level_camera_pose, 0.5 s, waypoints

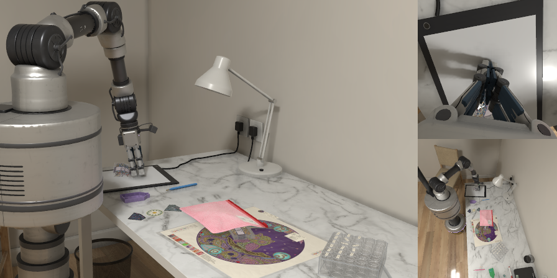R -248 602 1905, 16 99 1, 2 0 -100, 1. Camera 631, 1 24 97, 100 -2 0
R438650726516599501502500400001

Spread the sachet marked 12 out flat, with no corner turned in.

R438648726518598500502500400001
